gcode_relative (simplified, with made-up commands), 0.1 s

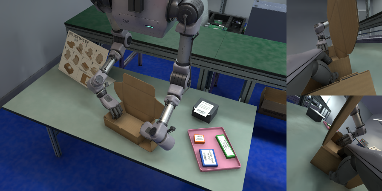R 168 -106 30, 4 19 -98, 17 97 19, 25, tips 15 32 123, 23 73 125, 5 70 125, -13 71 122, -33 72 109. L 193 124 31, -50 -27 -82, 13 91 -38, 0, tips 16 -42 122, 21 -54 125, 5 -54 125, -11 -53 124, -29 -49 109. Base. Camera 1083 508 1112, -69 -33 -65, -44 90 1

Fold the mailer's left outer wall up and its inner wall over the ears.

T1 G91 G1 X0.0 Y0.0 Z0.0 A0.0 B0.0 C0.0 S7.8
T1 M100 (thumb) 0.5 1.8 -1.0
T1 M100 (index) -0.2 -2.0 -0.6
T1 M100 (middle) 0.0 -0.9 -0.8
T1 M100 (ring) 0.0 -0.9 0.0
T2 G91 G1 X0.0 Y0.0 Z0.0 A0.0 B0.0 C0.0 S0.6
